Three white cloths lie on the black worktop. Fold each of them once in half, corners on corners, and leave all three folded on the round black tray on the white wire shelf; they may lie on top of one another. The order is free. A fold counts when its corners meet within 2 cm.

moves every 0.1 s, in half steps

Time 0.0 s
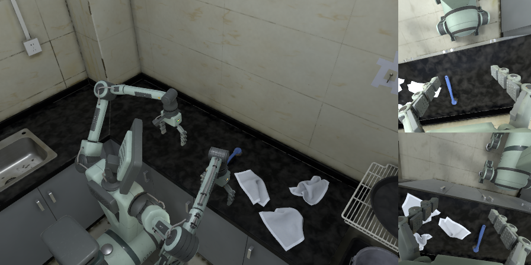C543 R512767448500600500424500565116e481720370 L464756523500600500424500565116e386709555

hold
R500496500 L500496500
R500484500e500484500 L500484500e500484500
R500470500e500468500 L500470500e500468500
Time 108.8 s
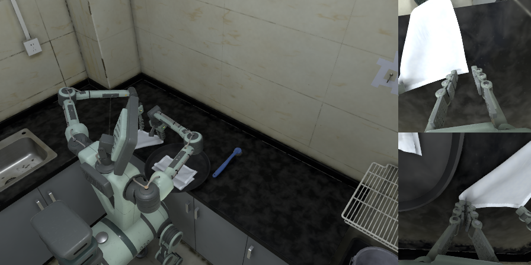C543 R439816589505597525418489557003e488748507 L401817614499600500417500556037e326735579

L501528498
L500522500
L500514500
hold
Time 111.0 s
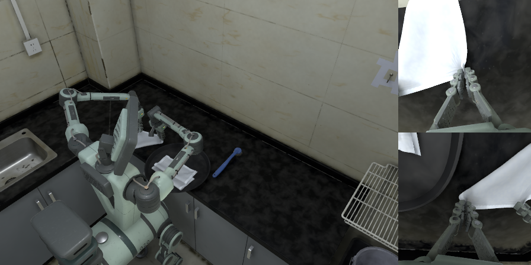C543 R438816589504597526418489556003e488749507 L402821613501600500417501555004e327736579

L493506503
hold
hold
R504476498 L496480502502500501490
R505450496498502496500 L497452501506502499500
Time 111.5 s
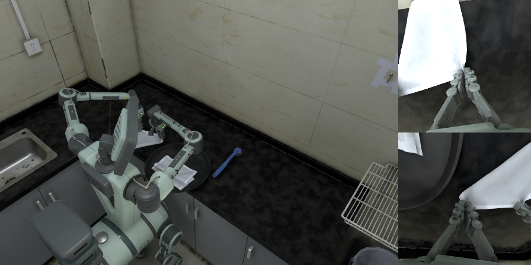C543 R438813589505597526418489557003e488748507 L402818613502600501417501556004e326736579

R504424493 L501420498507502497500
R504410493496504495500e494446501 L505402496508502495500
R505404491494504494500e489442503 L507394497509502496500
R502402492497504493500e487442502 L507394497509504496500
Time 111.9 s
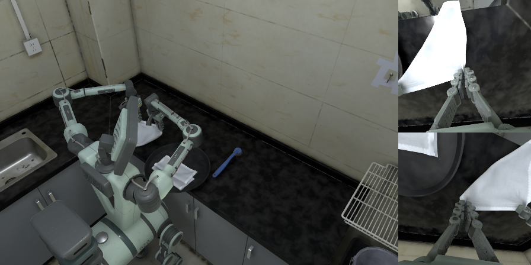C543 R439794588508597523419493558003e487738507 L404797612506600507418501557003e321733576

R502400492497502493500e487442499 L508392495509504494500
R502398492496502495500e481442500 L508390495509504494500
R502400492496504495500 L509390494510504495500
R506404490497504493500 L514392492510504495500e505470496
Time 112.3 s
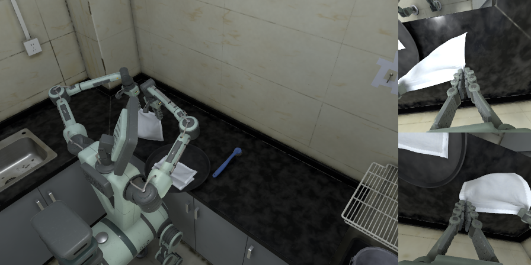C543 R439771586512597521420497560003e484725506 L406774611512598515420501560002e319729574

R520410482 L528398485508504495500e514460499
R538420472499504494500 L543410475508504495500e528456503
R562438461 L567434464508504495500e541456509
R576458453500504496500 L582456454505504496500e554456512
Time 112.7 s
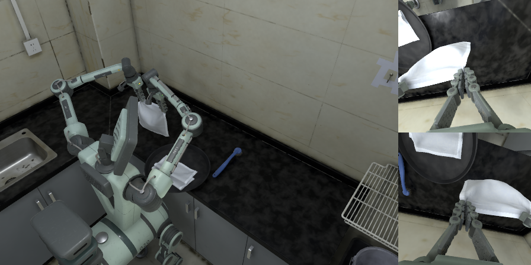C543 R449755579516597520422500562003e488716501 L417756605515597520422500562002e325720575

R587478446 L592474449504504498500e564458514
R590490445501502498500 L592486449504504498500e568460511
R590492445501504498500 L594492447502504497500
R590494445501504498500 L594494447
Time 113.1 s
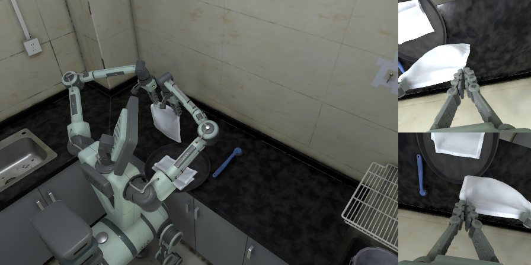C543 R469753567518596522423500564003e504716488 L438753593517596522423499564002e341710577

R584498448501502498500 L585498449500502496500
R574504452e549506439 L575504455e564476499
R561510455498502499500 L561510458
R554514458497502501500 L556514459500502500500
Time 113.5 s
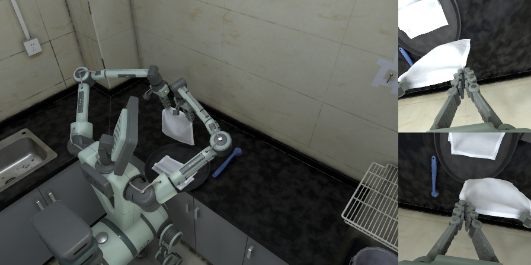C543 R485754556518596522424500565003e516718474 L453754583518596522423500564002e356705578

R550518460 L550518460499502502500
R548522459497500501500 L548520459497500501500
R546526460496500502500 L544526459497500501500
R540534461 L537534462497502501500e543496496
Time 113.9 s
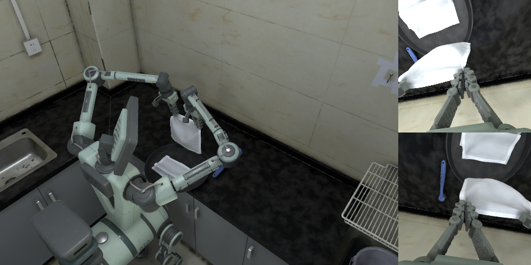C543 R495759547517596521424499565003e523723464 L464759574517596521424499565002e369704577

R520546468497502501500 L521546470
R500556477 L501556475
R487560480497500501500e510520483 L487562480498500499500
R480562476496500502500e508520486 L479562477496500502500
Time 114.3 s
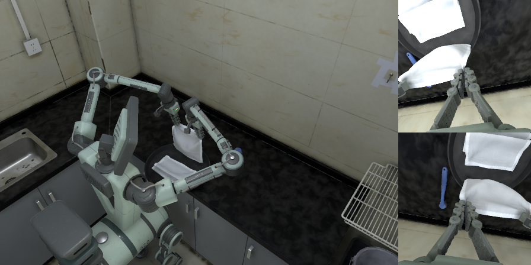C543 R495772541516597519424500565003e527728458 L464772568517597519424500565002e372706578

R473560467495500504500 L471560468494500506500
R466560460491500506500 L466560460491500506500
R462560455488500509500 L462560455490500508500
R460560454487500510500 L460558454488500512500e498516508
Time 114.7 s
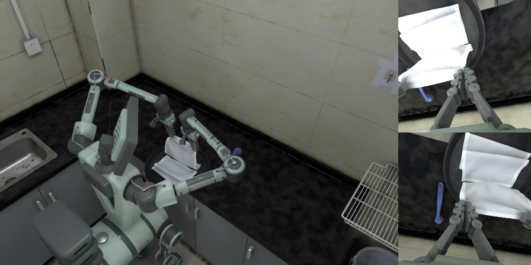C543 R487785533511599513424500565003e529734456 L456785559511598514424500565002e370711580

R461556453485500512500 L460556454485500512500e500516507
R462554455484500514500 L463554456483500513500e504522509
R466548463483500516500 L468548461481500516500e508526510
R473542467481500516500 L472542466481500516500e512526507
